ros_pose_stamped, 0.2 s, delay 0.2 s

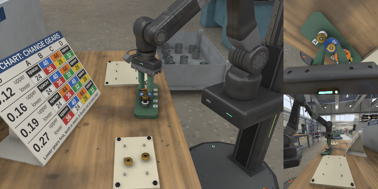R 503 -88 78, 0 0 -100, 32 -95 0, 29. Camera 924 622 529, -43 -75 -50, -87 49 0
pose: {position: {x: 0.5033, y: -0.0881, z: 0.0783}, orientation: {x: -0.987, y: -0.162, z: 0.000, w: 0.000}}
gripper: {position: 0.0292}

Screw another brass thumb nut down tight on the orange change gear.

pose: {position: {x: 0.5408, y: -0.0230, z: 0.1002}, orientation: {x: -0.908, y: -0.419, z: 0.001, w: 0.000}}
gripper: {position: 0.0342}
